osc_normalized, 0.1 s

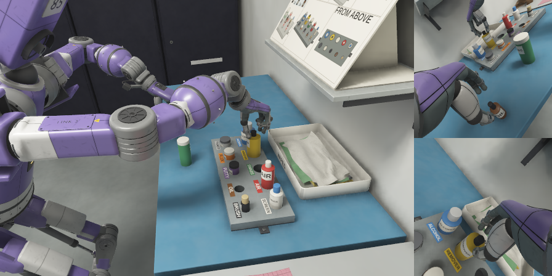R 711 29 113, 5 -1 -100, 91 41 4, 37, tips 15 21 124, 24 73 126, 6 73 125, -10 41 66. L 441 255 87, 10 -4 -99, -92 39 -11, 48, tips 15 -15 125, 24 -78 126, 7 -79 126, -10 -40 66. Base. Camera 501 -762 597, 6 85 -52, 99 -12 -8

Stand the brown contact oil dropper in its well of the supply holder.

[0.000, 0.000, 0.019, 0.000, 0.000, 0.000, 0.04, 0.000, -0.033, 0.000, 0.000, 0.031, -0.003, 0.000, 0.031, 0.000, 0.000, 0.000, 0.000, 0.000, 0.000, 0.000, 0.000, 0.000, 0.000, 0.00, 0.000, 0.000, 0.000, 0.000, 0.000, 0.000, 0.000, 0.000, 0.000, 0.000, 0.000, 0.000, 0.000, 0.000, 0.000]
